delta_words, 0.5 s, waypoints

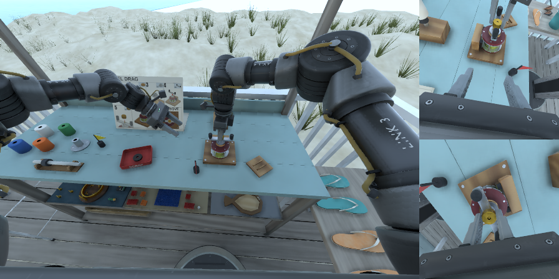R 51 440 450, -1 100 0, 26 0 97, 26. L -141 406 464, 70 71 -4, -6 0 -100, 61. Base. Camera 575, 0 72 70, 100 0 0

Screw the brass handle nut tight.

R right 0 cw 7 close 12 L right 0 B500500500
